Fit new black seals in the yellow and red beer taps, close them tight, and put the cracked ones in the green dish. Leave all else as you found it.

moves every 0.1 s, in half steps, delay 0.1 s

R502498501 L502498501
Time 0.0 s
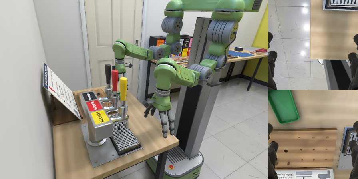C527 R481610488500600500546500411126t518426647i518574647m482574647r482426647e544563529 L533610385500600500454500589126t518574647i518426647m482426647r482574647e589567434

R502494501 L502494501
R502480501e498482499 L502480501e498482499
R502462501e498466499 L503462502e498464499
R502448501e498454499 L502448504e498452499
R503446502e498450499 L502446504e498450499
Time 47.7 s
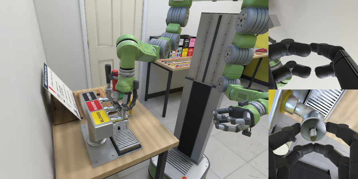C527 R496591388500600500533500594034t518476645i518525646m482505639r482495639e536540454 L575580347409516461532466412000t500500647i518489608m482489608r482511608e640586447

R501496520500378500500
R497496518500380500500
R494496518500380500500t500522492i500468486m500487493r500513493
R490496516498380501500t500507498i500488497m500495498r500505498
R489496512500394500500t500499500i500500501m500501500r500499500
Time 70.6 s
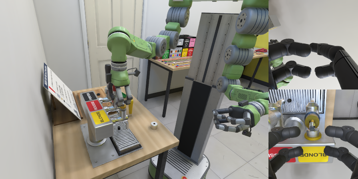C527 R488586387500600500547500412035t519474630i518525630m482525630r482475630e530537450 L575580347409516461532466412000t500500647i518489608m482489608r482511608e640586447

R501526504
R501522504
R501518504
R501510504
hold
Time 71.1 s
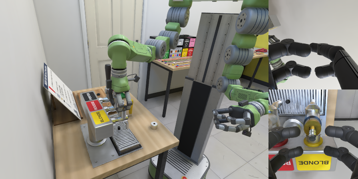C527 R488592387500600500547500412035t519474630i518525630m482525630r482475630e531540451 L575580347409516461532466412000t500500647i518489608m482489608r482511608e640586447

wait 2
Rt500506500i500495500m500495500r500505500
Rt500511500i500490500m500490500r500511500
Rt500501499i500497499m500497499r500503499
Rt500498500i500499500m500499500r500501500
Rt500496500m500496500r500504500
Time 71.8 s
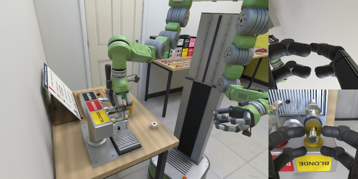C527 R488592387500600500547500412022t519481630i518519630m482518630r482482630e531541451 L575580347409516461532466412000t500500647i518489608m482489608r482511608e640586447

Rt499500500i500497500m500497500r500504500
Rt500502500i500498500m500499500r500501500
Rt500506500i500495500m500498500r500502500
hold
Rt500500501i500500501m500500501r500500501
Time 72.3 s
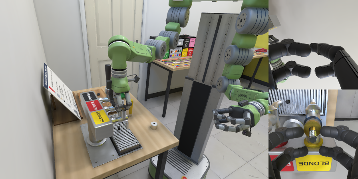C527 R488592387500600500547500412021t518480630i518518630m482517630r482484630e531541451 L575580347409516461532466412000t500500647i518489608m482489608r482511608e640586447

Rt500502499i500496498m500498499r500502499
Rt500504497i500493496m500495497r500505497
Ri500492495m500494496r500506496
Rt500506497i500490495m500494497r500506497
Ri500491496m500496499r500504499
Rm500498500
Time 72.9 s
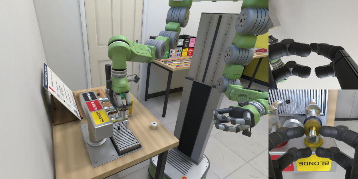C527 R488592387500600500547500412021t518481631i518517631m482510627r482490627e531540451 L575580347409516461532466412000t500500647i518489608m482489608r482511608e640586447

hold
R500496503
R500488503
R500478503
R501470502i500492497m500501501r500499501
